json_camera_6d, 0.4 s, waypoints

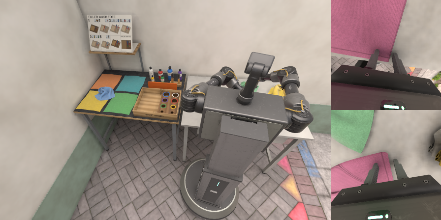R 714 -78 1443, 6 67 74, 73 48 -49, 42. L 577 128 1268, 6 67 74, 97 13 -19, 38. Base. Camera 1855, -6 -67 -74
{"right": {"position": [0.714, -0.078, 1.443], "rotation": [0.679, -0.572, 0.460, 0.732, 0.478, -0.486], "gripper": 0.042}, "left": {"position": [0.577, 0.128, 1.268], "rotation": [0.229, -0.730, 0.643, 0.972, 0.134, -0.195], "gripper": 0.038}, "base": [0.000, 0.000, 0.000]}

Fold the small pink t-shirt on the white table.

{"right": {"position": [0.712, -0.078, 1.445], "rotation": [0.685, -0.568, 0.455, 0.726, 0.484, -0.489], "gripper": 0.034}, "left": {"position": [0.574, 0.130, 1.270], "rotation": [0.230, -0.731, 0.643, 0.972, 0.136, -0.193], "gripper": 0.033}, "base": [0.000, 0.000, 0.000]}
